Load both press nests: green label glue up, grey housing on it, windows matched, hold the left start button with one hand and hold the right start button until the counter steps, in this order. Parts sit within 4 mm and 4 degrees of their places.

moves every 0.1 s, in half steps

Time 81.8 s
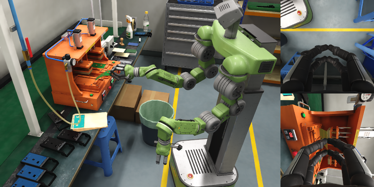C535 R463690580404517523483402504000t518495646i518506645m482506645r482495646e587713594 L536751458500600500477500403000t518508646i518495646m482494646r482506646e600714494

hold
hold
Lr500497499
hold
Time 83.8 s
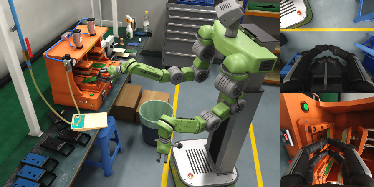C535 R438704588414547520455412511000t518495646i518506645m482506645r482495646e564702593 L536750459499600500477500403000t518508646i518495646m482494646r482507646e600714495

R466498510493500472500
R472498507495500476500
R480498506497500483500
R490498505497500489500
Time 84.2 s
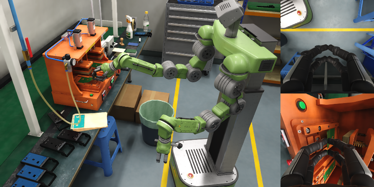C535 R432705589422560518441420513000t518495646i518506645m482506645r482495646e553692592 L536750459500600500477500403000t518508646i518495646m482494646r482507646e600714495

hold
hold
hold
hold
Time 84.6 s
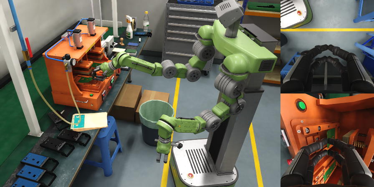C535 R432704589423561518440421514000t518495646i518506645m482506645r482495646e552690592 L536750459499600500477500403000t518508646i518495646m482494646r482507646e600714495

hold
hold
R500498500 Lt500497499
hold
